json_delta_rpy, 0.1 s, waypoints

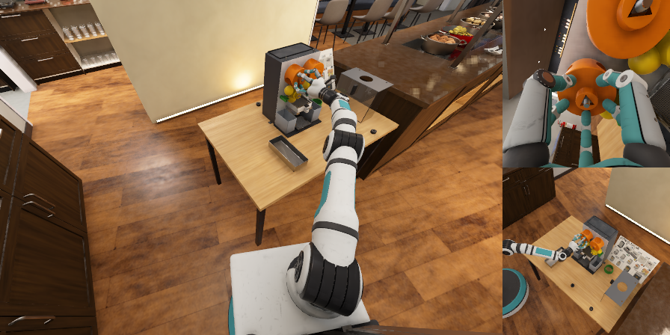R 954 -242 328, 91 41 1, -20 46 -87, 59, tips 0 -38 147, 37 -12 146, 22 30 146, -22 30 146, -36 -12 146. Base. Head -9 52. Camera 17 173 823, 61 -9 -78, -15 -99 0

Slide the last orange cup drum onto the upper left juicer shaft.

{"arm": {"position": {"x": 1.5, "y": 2.6, "z": -0.7}, "thumb": {"thumb_x": 0.0, "thumb_y": 4.5, "thumb_z": -0.8}, "index": {"index_x": -5.3, "index_y": 1.6, "index_z": -0.7}, "middle": {"middle_x": -2.0, "middle_y": -2.8, "middle_z": -0.8}, "ring": {"ring_x": 2.1, "ring_y": -2.9, "ring_z": -0.8}, "little": {"little_x": 5.3, "little_y": 1.6, "little_z": -0.8}}, "base": {"forward": 0.1, "left": -0.1, "turn_left": 0.0}}
